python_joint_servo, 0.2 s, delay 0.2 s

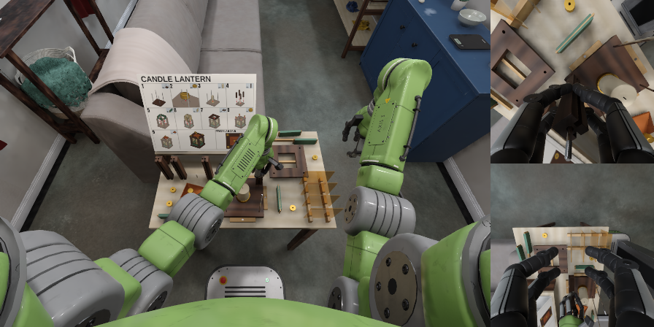R joints 20 -9 89 34 118 150 -82, 495 -347 1106, 0 0 -100, -100 -1 0, 40, tips 19 -28 147, 18 28 147, -18 28 147, -18 -28 147. L joints -31 6 49 40 144 114 130, 500 -61 932, 1 -4 -100, -72 69 -3, 0, tips 19 7 146, 18 -7 146, -18 -9 147, -18 8 146. Torso joints 845. Base. Camera 101 -2 1675, 50 0 -87, 0 -100 0
right.servo_j([0.346, -0.165, 1.556, 0.590, 2.061, 2.619, -1.437])
right.gripper.move(0.040)
right.move_thumb(0.019, -0.028, 0.147)
right.move_index(0.018, 0.028, 0.147)
right.move_middle(-0.018, 0.028, 0.147)
right.move_ring(-0.018, -0.028, 0.147)
left.servo_j([-0.539, 0.103, 0.850, 0.699, 2.516, 1.982, 2.265])
left.gripper.move(0.000)
left.move_thumb(0.019, 0.007, 0.146)
left.move_index(0.018, -0.007, 0.146)
left.move_middle(-0.018, -0.009, 0.147)
left.move_ring(-0.018, 0.008, 0.146)
torso.move(0.845)
base.move(0.000, 0.000, 0.000)

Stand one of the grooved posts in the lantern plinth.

left.servo_j([-0.538, 0.104, 0.850, 0.699, 2.517, 1.982, 2.265])
left.gripper.move(0.003)
left.move_thumb(0.019, 0.010, 0.145)
left.move_index(0.018, -0.010, 0.145)
left.move_middle(-0.018, -0.012, 0.146)
left.move_ring(-0.018, 0.011, 0.146)
